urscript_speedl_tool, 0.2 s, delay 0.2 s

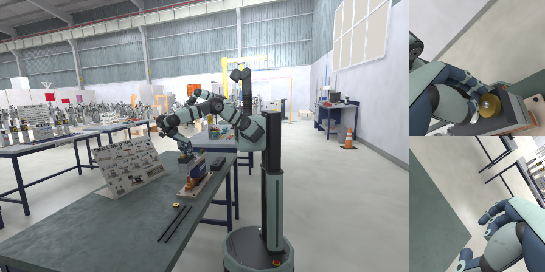R -199 205 1801, 0 100 0, -99 0 15, 26, tips 13 13 91, 13 66 91, 5 37 62, -8 34 55. L -116 293 1042, 0 100 -1, -100 0 -3, 0, tips 4 -46 95, 19 -52 105, 6 -52 104, -8 -35 50. Base. Camera 518, -1 19 98, 100 6 0

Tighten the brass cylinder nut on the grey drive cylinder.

speedl(in_tool([0.000, 0.000, 0.000, 0.00, 0.00, 0.00]), a=5) # right
rq_move(173) # right
set_thumb([0.000, 0.000, 0.000]) # right
set_index([0.000, 0.000, 0.000]) # right
set_middle([0.000, 0.000, 0.000]) # right
set_ring([0.000, 0.000, 0.000]) # right
speedl(in_tool([0.002, 0.002, -0.004, 0.00, 0.00, 0.00]), a=5) # left
rq_move(82) # left
set_thumb([0.013, 0.053, -0.006]) # left
set_index([0.000, 0.000, 0.000]) # left
set_middle([0.000, 0.000, 0.000]) # left
set_ring([0.000, 0.000, 0.000]) # left
set_base([0.000, 0.000, 0.00])
